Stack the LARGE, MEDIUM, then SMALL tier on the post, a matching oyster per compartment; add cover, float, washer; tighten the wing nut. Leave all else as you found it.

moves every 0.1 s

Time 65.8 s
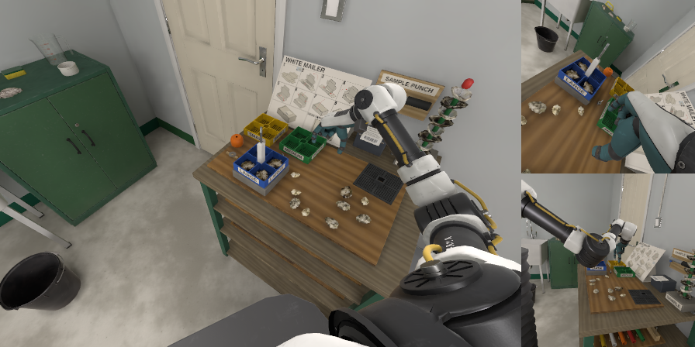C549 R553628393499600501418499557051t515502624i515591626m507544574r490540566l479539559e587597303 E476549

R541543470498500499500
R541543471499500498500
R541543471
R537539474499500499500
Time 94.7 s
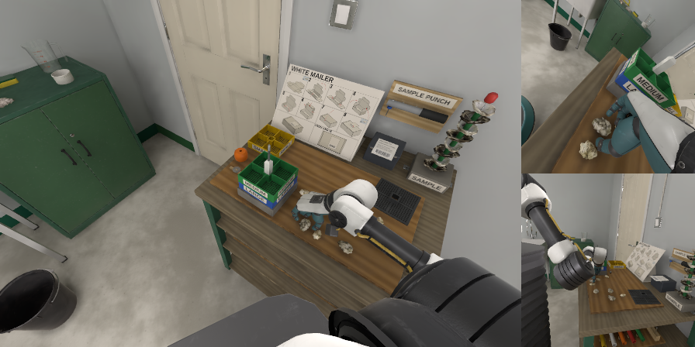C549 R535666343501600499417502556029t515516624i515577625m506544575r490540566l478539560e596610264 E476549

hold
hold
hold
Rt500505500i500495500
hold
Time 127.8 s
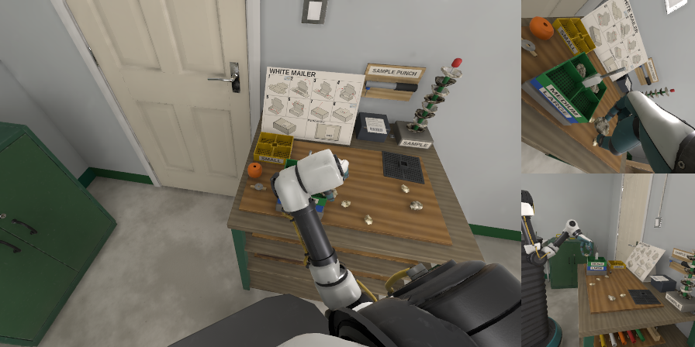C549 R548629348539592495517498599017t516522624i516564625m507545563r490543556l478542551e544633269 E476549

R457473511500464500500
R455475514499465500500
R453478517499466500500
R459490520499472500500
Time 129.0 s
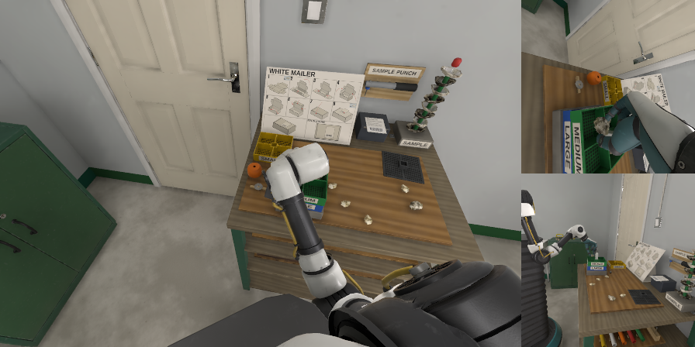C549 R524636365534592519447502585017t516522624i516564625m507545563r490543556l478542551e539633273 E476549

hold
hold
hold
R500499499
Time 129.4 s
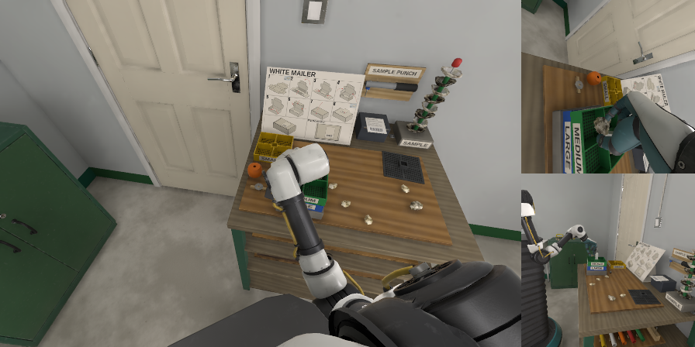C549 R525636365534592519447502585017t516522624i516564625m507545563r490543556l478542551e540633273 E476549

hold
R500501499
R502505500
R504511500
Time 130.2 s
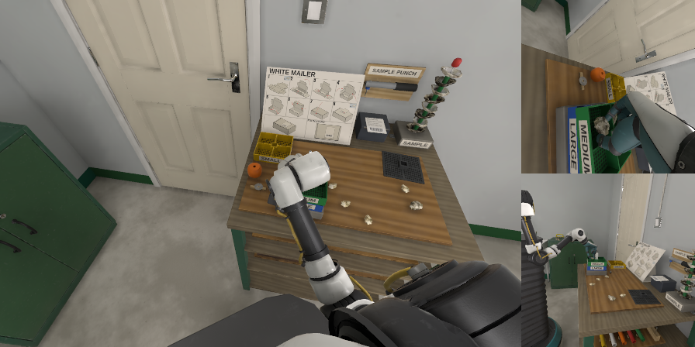C549 R526642365534592519447502585017t516522624i516564625m507545563r490543556l478542551e543633270 E476549

R499512499
R499508499
hold
Rt500510498
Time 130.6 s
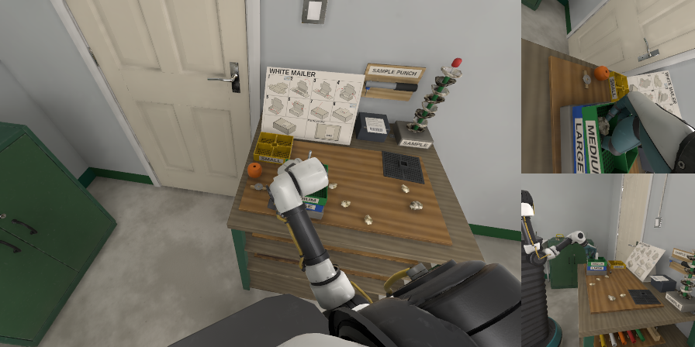C549 R526647365534592519447502585017t516522624i516564625m507545563r490543556l478542551e544634268 E476549

hold
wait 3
R500498499
hold
hold
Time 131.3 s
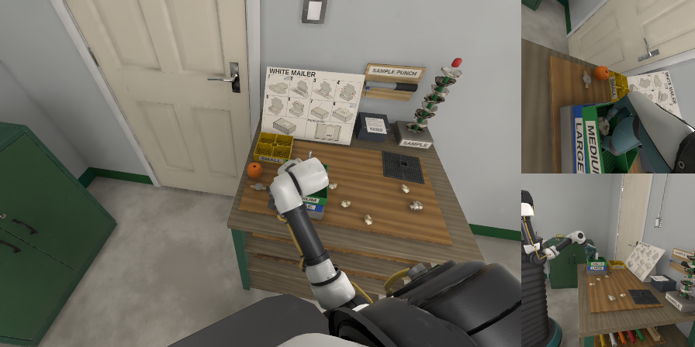C549 R527647365534592519447502585017t516522624i516564625m507545563r490543556l478542551e544634268 E476549

hold
Rt500508499i501493498
Rt500503500i500498500
Rt500499500i500501500
Rt500497500i500503500
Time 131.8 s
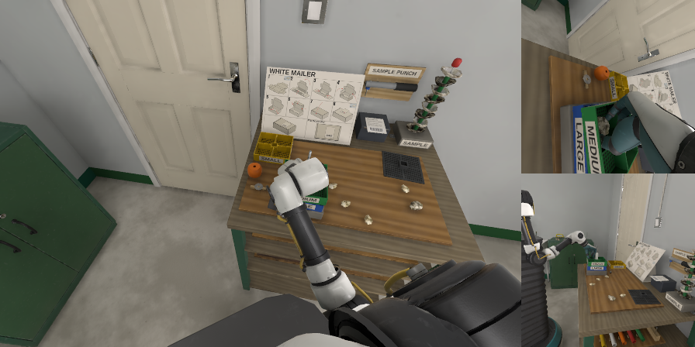C549 R527647365534592519447502585018t516522625i516566626m507545563r490543556l478542551e544634268 E476549

Rt500496500i500503500
Ri500502500
Rt500497500
Rt500497500
Rt500496500
hold
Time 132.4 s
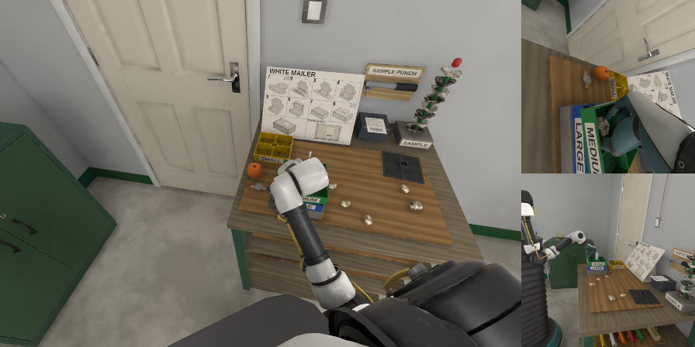C549 R527647365534592519447502585021t515520624i516568626m507545563r490543556l478542551e544634268 E476549

Rt500495500
R499498499
R499496499i500501500
R499488498t500495500i500502500
R499479498
R498474498t500496500
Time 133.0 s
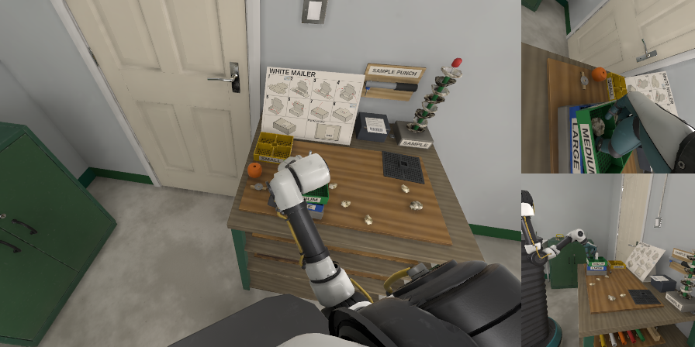C549 R526642365534592519447502585026t516516624i516569626m507545563r490543556l478542551e544633269 E476549

R497476499
R498484499t499502500i500502500m500499502r500499502l500499501
R498492499t500506500m500499506r500499504
Rt499507500l501498505
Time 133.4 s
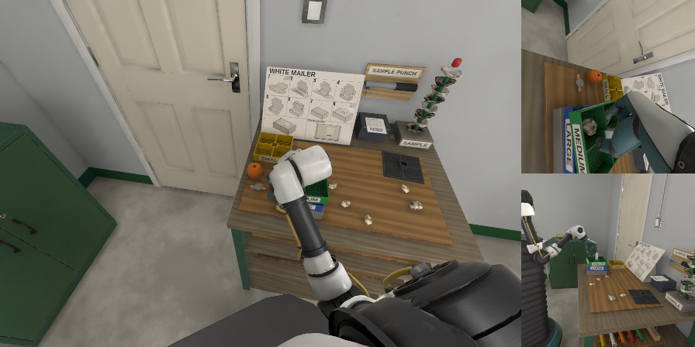C549 R526637365534592520447502585024t516518624i516571626m507543567r490542558l478541552e542633272 E476549

Ri499501500m500500506r500499506l500499504
Rm499500506l500499503
Rr500500503l500500502
Rm500500502r500500502
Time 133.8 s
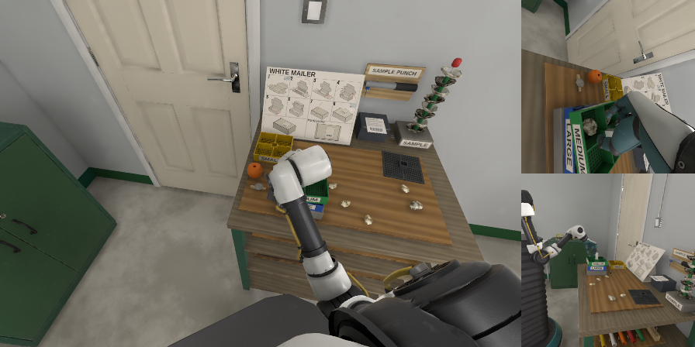C549 R526637365534592519447502585021t515522624i515572626m506543573r490541564l478540557e542633272 E476549

Rm500500501r500500502l501500502
hold
R495493497t500488500i500511500l500500502
R487483492t500485500i500515500r500499501
R478467491501500500500l500500501
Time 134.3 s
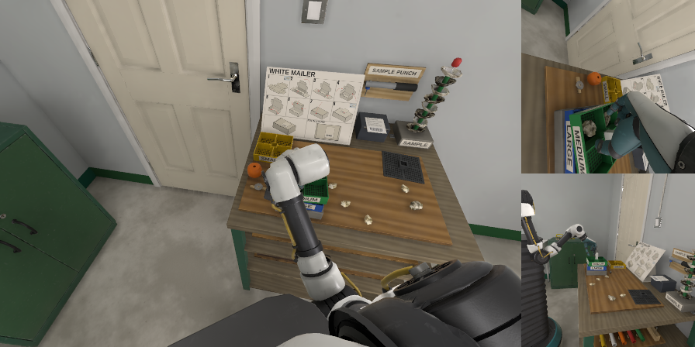C549 R523634363534592519447502585038t515511624i515584626m506543574r490540566l478539559e538633272 E476549

R473453494502500501500t500493500
R478446506502499501500
R489446523502498501500
R503451539502495501500
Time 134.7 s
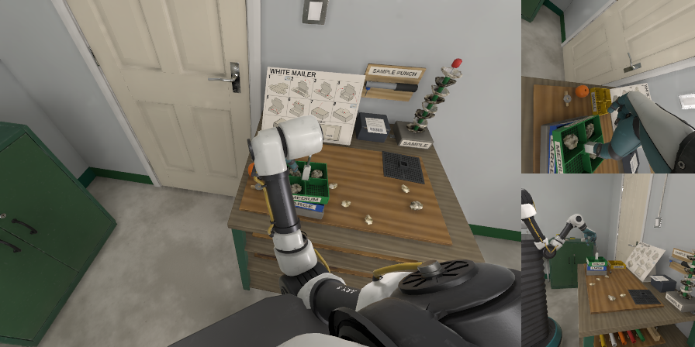C549 R517615368532592523445498584044t515506624i515587626m506543574r490540566l478539559e524628283 E476549

R513456548503491502500
R520461551503489503500
R524466552504488503500
R530475548503489503500
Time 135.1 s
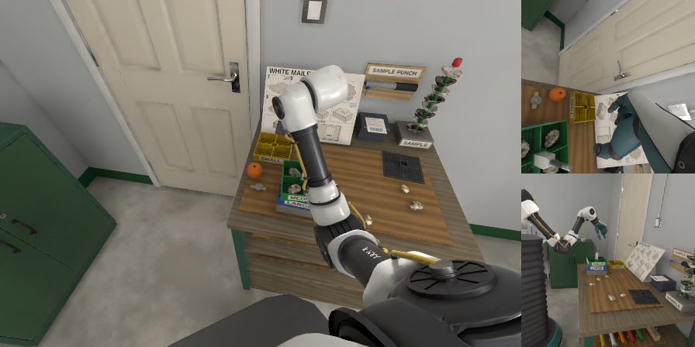C549 R524601388526592530434494575044t515506624i515587626m506543574r490540566l478539559e542617305 E476549

R536487541503491503500
R544502532502494502500
R551517523
R554530513
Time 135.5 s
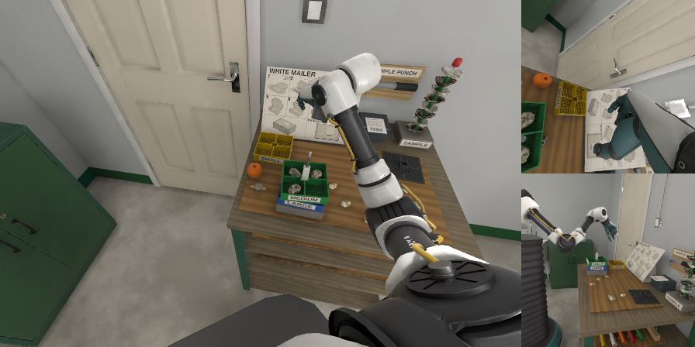C549 R539602399522592533429492570044t515506624i515587626m506543574r490540566l478539559e568607308 E476549

R553538504
R551543498499500499500
R549545494498500498500
R547545493498500498500
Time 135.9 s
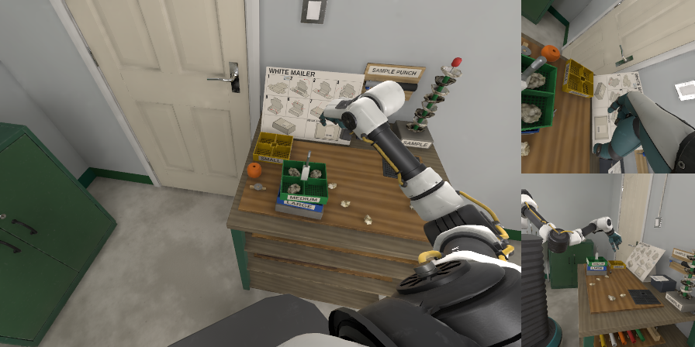C549 R561620400524592532429494570044t515506624i515587626m506543574r490540566l478539559e591599298 E476549

R547546493498500497500
R548546493497500497500
R548546493497500497500
R548546493498500497500
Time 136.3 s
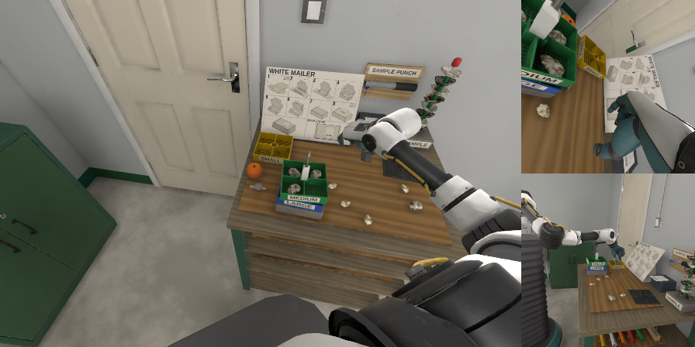C549 R579638397527592528429499570044t515506624i515587626m506543574r490540566l478539559e601591290 E476549

R547546493498500498500
R544541493
R536534494499500499500
R524522495
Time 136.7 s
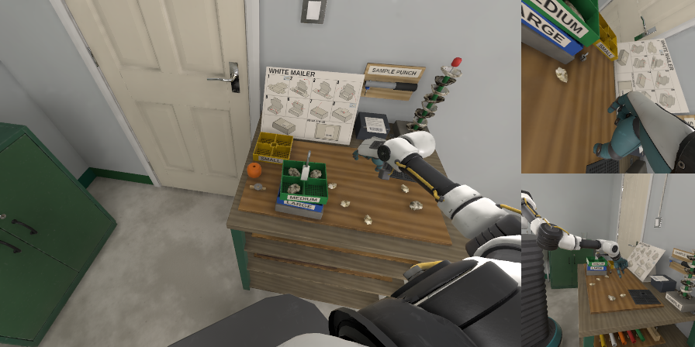C549 R594652395528592527429501570044t515506624i515587626m506543574r490540566l478539559e602592288 E476549

R510510497
hold
hold
R499498499
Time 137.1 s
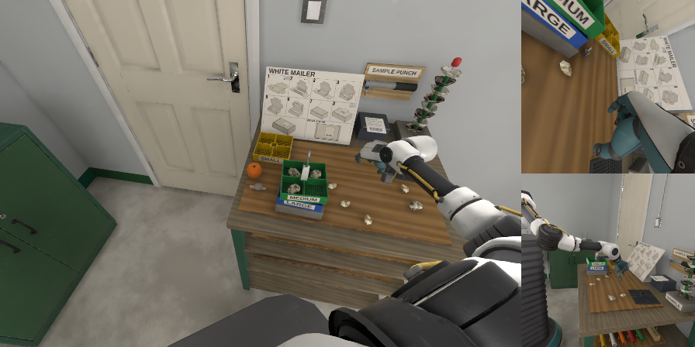C549 R597655395529592527429502570044t515506624i515587626m506543574r490540566l478539559e601593288 E476549

B500500499
B504502491
B510507477
B516511460
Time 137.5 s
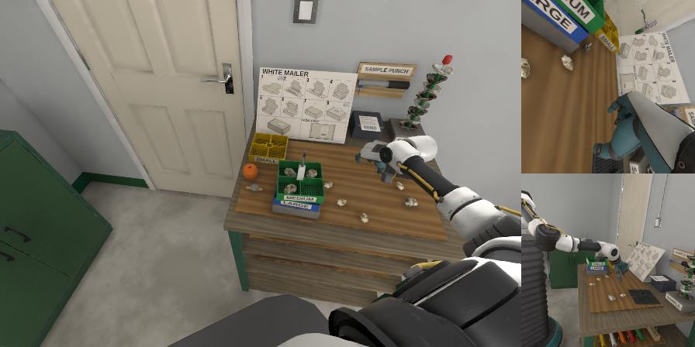C549 R596656395528592527429501570044t515506624i515587626m506543574r490540566l478539559e600593289 E476549

B522515446
B527517436
B530519430
B530519428
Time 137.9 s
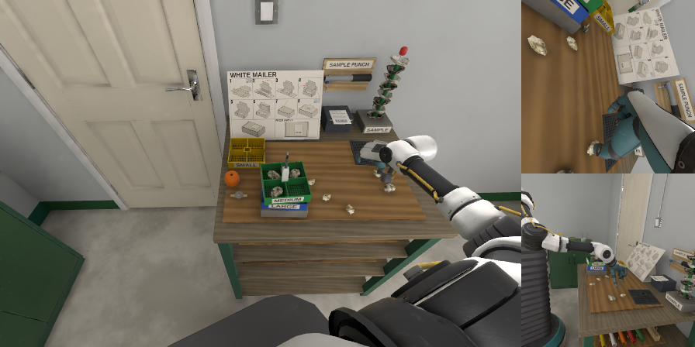C549 R597655395529592527429502570044t515506624i515587626m506543574r490540566l478539559e602593290 E476549

B529518431
B525516439
B520513450
B515509464
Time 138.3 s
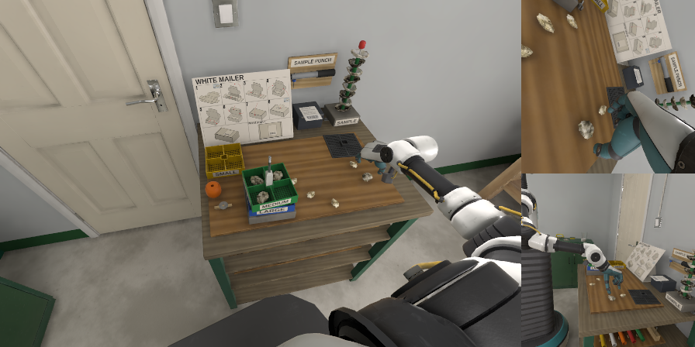C549 R598656395529592527429502570044t515506624i515587626m506543574r490540566l478539559e602593289 E476549

B508505481
hold
hold
hold
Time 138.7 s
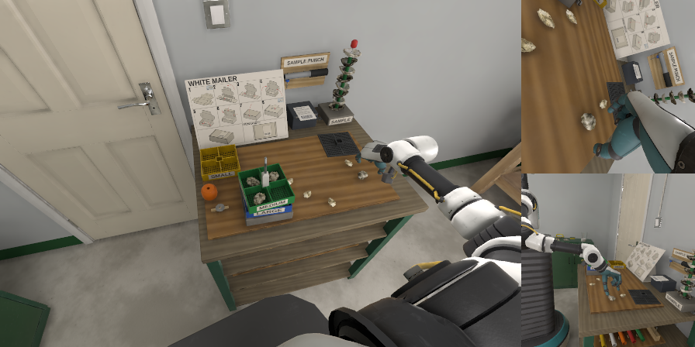C549 R598656395528592527429502570044t515506624i515587626m506543574r490540566l478539559e601593288 E476549

hold
hold
hold
hold
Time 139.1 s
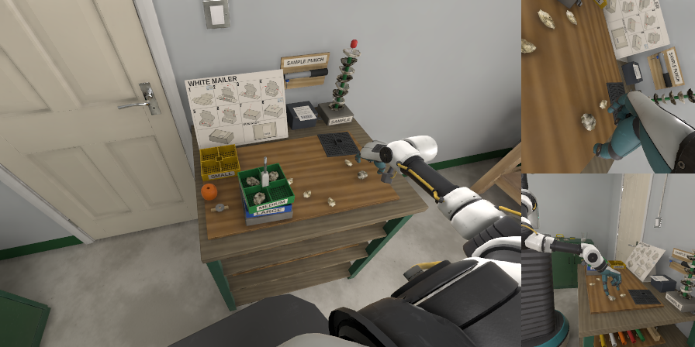C549 R597656395529592527429502570044t515506624i515587626m506543574r490540566l478539559e601593288 E476549

hold
hold
hold
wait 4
R497505500t500506500i500497500
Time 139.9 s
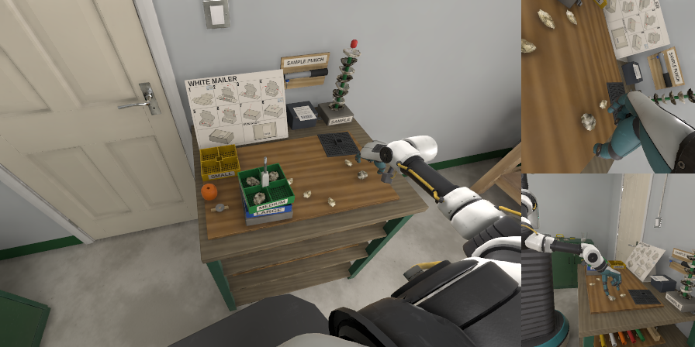C549 R597656395529592527429502570044t515506624i515587626m506543574r490540566l478539559e601593288 E476549

R495512501500501500500
R494519501i500497500
R496521500500501500500t500504500i500497500
R497519500t500503500i500496500
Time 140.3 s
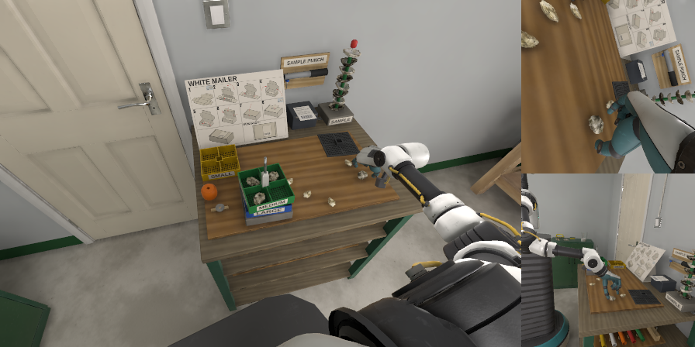C549 R596663395529592526429502571035t515513624i515583626m506543574r490540566l478539559e596599289 E476549

R498515499t500503500
R499507499t500503500i500496500
Rt500503500i500495500
R499498499t500504500i500495500
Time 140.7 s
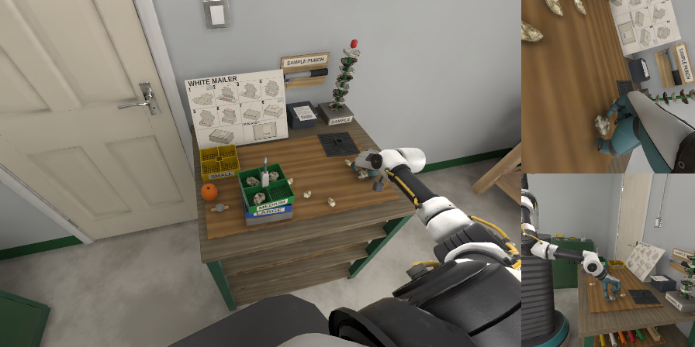C549 R596667395529592526430502571029t515516624i515578626m506543574r490540566l478539559e594602289 E476549

Rt500504500i500494500
Rt500504500i500494500
Rt500504500i500493500
Rt500504500i500493500
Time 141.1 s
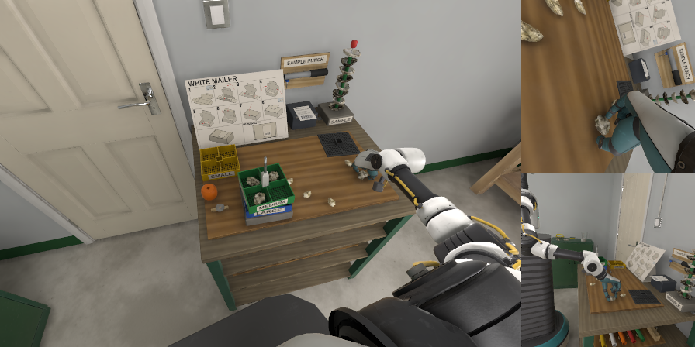C549 R596667395529592526430502571021t515521624i515571626m506543574r490540566l478539559e594602289 E476549

Rt500504500i500493500
Rt500504500i500493500
Rt501500500i500497499
Rt501505499i501494498r500500499
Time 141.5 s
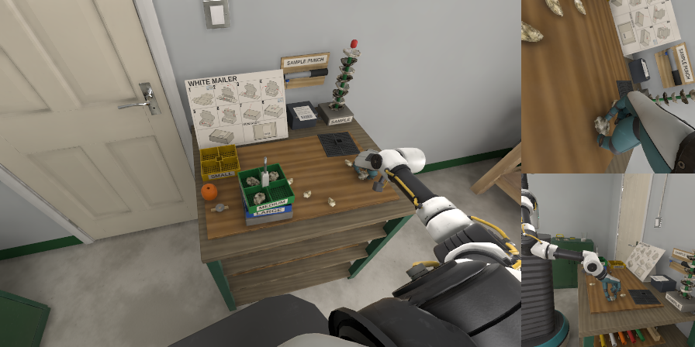C549 R596667395529592526430502571018t515522625i515566626m506543574r490540566l478539559e594602289 E476549

Rt501510498i501491497m500500497r500500497l500500497
Rl501500497
Rm500500497r500500497
Rm500500497r500500497l501501498
R499493499m500500497l501501498
